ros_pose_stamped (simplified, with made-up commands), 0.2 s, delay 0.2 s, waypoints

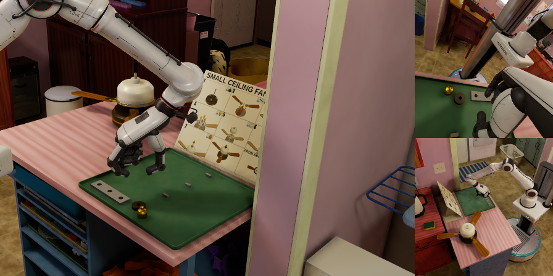R 306 -425 68, 0 0 -100, -66 75 0, 26, tips 23 34 154, 23 99 156, 8 62 105, -14 57 94, -30 56 84. Base. Camera -763 -1047 765, 84 33 -42, 39 -92 6
pose: {position: {x: 0.3056, y: -0.4254, z: 0.0681}, orientation: {x: 0.352, y: -0.936, z: -0.001, w: 0.000}}
gripper: {position: 0.0255}
thumb: {thumb_x: 0.0232, thumb_y: 0.0338, thumb_z: 0.1544}
index: {index_x: 0.0235, index_y: 0.0993, index_z: 0.1562}
middle: {middle_x: 0.0083, middle_y: 0.0620, middle_z: 0.1054}
ring: {ring_x: -0.0141, ring_y: 0.0573, ring_z: 0.0937}
little: {little_x: -0.0301, little_y: 0.0556, little_z: 0.0842}
base: {forward: 0.0000, left: 0.0000, turn_left: 0.000}

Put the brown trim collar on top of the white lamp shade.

pose: {position: {x: 0.2814, y: -0.4416, z: 0.0596}, orientation: {x: 0.286, y: -0.958, z: -0.002, w: 0.000}}
gripper: {position: 0.0254}
thumb: {thumb_x: 0.0241, thumb_y: 0.0340, thumb_z: 0.1546}
index: {index_x: 0.0234, index_y: 0.0992, index_z: 0.1561}
ring: {ring_x: -0.0142, ring_y: 0.0573, ring_z: 0.0930}
little: {little_x: -0.0305, little_y: 0.0566, little_z: 0.0829}
